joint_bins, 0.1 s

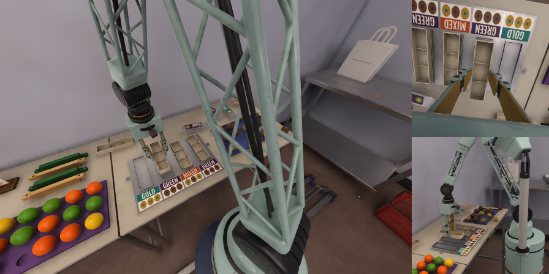R joints -19 21 133 -1 25 20, 532 168 941, 2 0 -100, 0 100 0, 52. Torso joints 63. Base. Head -30 46. Camera 49 170 1493, 60 -35 -72, -50 -87 0

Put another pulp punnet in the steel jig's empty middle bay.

128 129 130 128 125 128 72 128 128 128 128 128 128
